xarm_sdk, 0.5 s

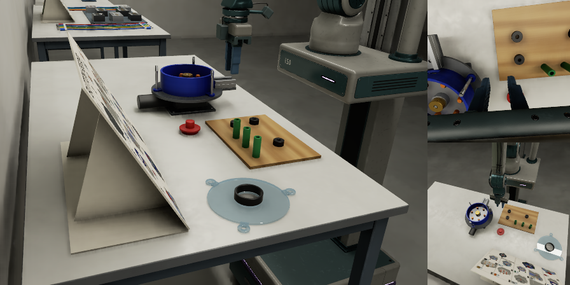R 412 25 156, 0 -1 -100, 4 100 -1, 27. Base. Camera 897 981 431, -38 -82 -42, -92 40 4
arm.set_servo_cartesian([411.8, 25.4, 156.2, -179.4, 0.1, 177.5])
arm.set_gripper_position(206)
base.move(0.0, 0.0, 0.0)

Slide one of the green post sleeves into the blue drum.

arm.set_servo_cartesian([446.1, 131.9, 117.8, -179.9, 0.0, 177.5])
base.move(0.1, 0.0, 0.0)
